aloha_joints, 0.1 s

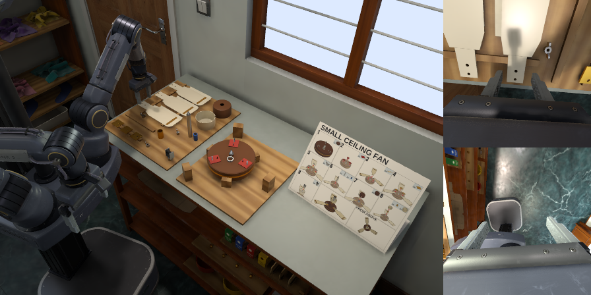R joints -4 7 15 90 -21 90 20, 395 -206 400, 0 0 -100, 0 -100 0, 110. L joints 76 30 -32 96 31 41 -139, -5 629 65, 0 0 -100, -29 -96 0, 54. Torso joints 576. Base. Camera 948 -627 1201, -29 66 -69, 92 39 -1
[1.325, 0.525, -0.558, 1.683, 0.533, 0.718, -2.421, 0.49, -0.068, 0.121, 0.260, 1.570, -0.361, 1.572, 0.350, 1.00, 0.576, 0.000, 0.000, 0.000]

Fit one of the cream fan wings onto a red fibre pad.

[1.342, 0.552, -0.539, 1.676, 0.547, 0.700, -2.440, 0.49, -0.068, 0.121, 0.260, 1.570, -0.361, 1.572, 0.351, 1.00, 0.576, 0.000, 0.000, 0.000]
